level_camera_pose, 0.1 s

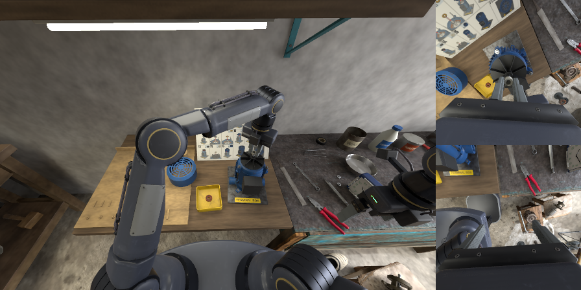R 372 404 132, 0 100 0, 100 0 3, 104. L 142 451 392, 0 100 -1, 82 0 -57, 19. Base. Camera 1575, 0 73 69, 100 0 0
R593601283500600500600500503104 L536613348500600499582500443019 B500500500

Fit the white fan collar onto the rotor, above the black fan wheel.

L536615348500600500582500443009
